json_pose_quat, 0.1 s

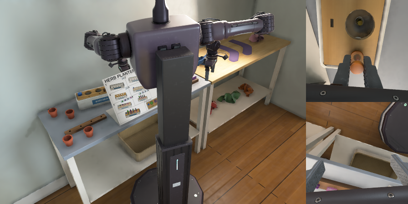R 277 -401 197, 0 0 -100, -70 72 0, 110. L 561 114 108, 0 0 -100, 99 11 0, 20. Base. Camera -915 315 985, 78 -21 -59, -29 -96 -4
{"right": {"position": [0.277, -0.401, 0.197], "rotation": [0.001, 0.376, -0.927, 0.000], "gripper": 0.110}, "left": {"position": [0.561, 0.114, 0.108], "rotation": [0.001, -0.667, -0.745, 0.000], "gripper": 0.020}, "base": [0.000, 0.000, 0.000]}

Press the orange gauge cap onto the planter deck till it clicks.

{"left": {"position": [0.560, 0.114, 0.108], "gripper": 0.042}}
